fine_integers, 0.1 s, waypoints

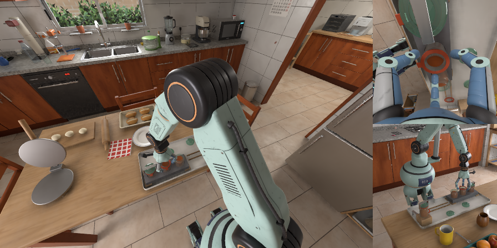R 392 150 99, 1 0 -100, 73 -68 0, 70, tips 0 -43 147, 37 21 146, -37 22 147. Base. Camera 46 177 763, 63 -29 -72, -42 -91 0
39216,15022,9935,-28804,-12542,-93,7000,0,-4269,14683,3722,2144,14644,-3742,2190,14661,0,0,0

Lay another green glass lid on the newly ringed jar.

40277,14497,11455,-28748,-12667,-109,6280,0,-3969,14683,3518,2036,14645,-3442,1940,14661,-14,17,0
